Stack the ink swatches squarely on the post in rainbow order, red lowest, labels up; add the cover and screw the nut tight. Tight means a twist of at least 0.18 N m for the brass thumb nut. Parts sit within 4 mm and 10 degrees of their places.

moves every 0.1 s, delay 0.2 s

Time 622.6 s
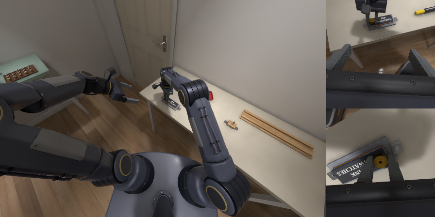C555 R505665388500600500456500590025e528576319 L460615352566567534547499412110e426534266

R501499499500536500500
R500499498500550500500
R500499498500557500500
R501499499500557500500
R501499499500554500500
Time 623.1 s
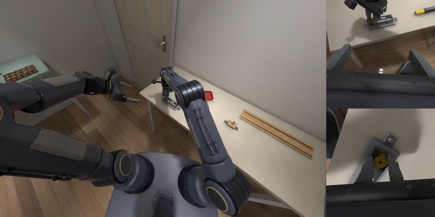C555 R505665388500600500519500598025e525577318 L460615352566567534547499412110e426534266

R501499499501546500500
R501499499501535500500
R501499499500525500510
R501499499500514500509
hold
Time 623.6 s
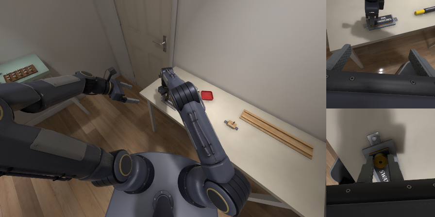C555 R505665388500600500585500552025e520577316 L460615352566567534547499412110e426534266

hold
hold
hold
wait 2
R501499499500492500500
R501499499500482500500
